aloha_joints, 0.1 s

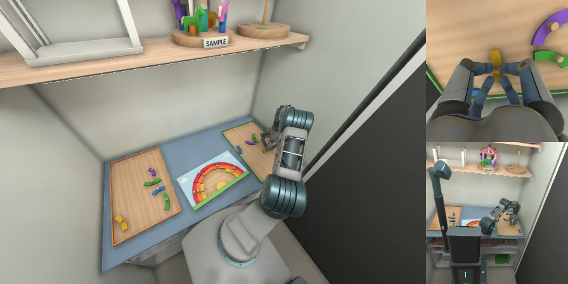R joints 81 -35 54 72 0 54 6, 428 -511 50, 0 0 -100, 63 -78 0, 24, tips 0 -22 157, 22 0 157, 0 22 158, -22 0 157. Torso joints 572. Base. Camera 12 128 785, 62 -30 -73, -44 -90 0
[1.406, -0.611, 0.940, 1.256, 0.002, 0.945, 0.099, 0.15, 0.000, -0.022, 0.157, 0.022, 0.000, 0.157, 0.000, 0.022, 0.158, -0.022, 0.000, 0.157, 0.572, 0.000, 0.000, 0.000]

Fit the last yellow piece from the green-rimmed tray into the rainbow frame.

[1.403, -0.607, 0.961, 1.257, 0.002, 0.921, 0.098, 0.12, 0.000, -0.018, 0.157, 0.017, 0.000, 0.157, 0.000, 0.017, 0.158, -0.017, 0.000, 0.157, 0.572, 0.000, 0.000, 0.000]
